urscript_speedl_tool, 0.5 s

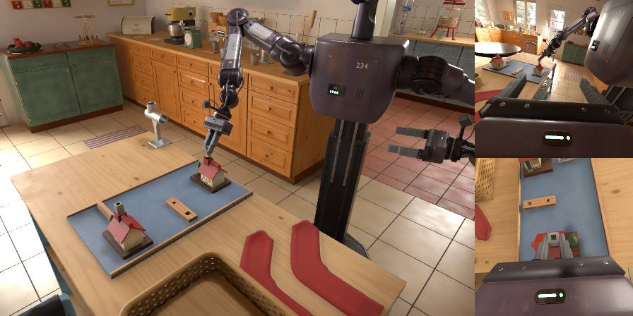R -106 554 1040, -38 78 -49, -69 11 71, 19. L 460 394 807, -84 7 55, 54 -6 84, 110. Base. Camera 712, 0 50 87, 100 -1 0

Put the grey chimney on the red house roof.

speedl(in_tool([-0.007, 0.002, 0.011, 0.01, 0.00, 0.01]), a=5) # right
rq_move(230) # right
speedl(in_tool([0.000, 0.000, 0.000, 0.00, 0.00, 0.00]), a=5) # left
rq_move(0) # left
set_base([0.000, 0.000, 0.000])
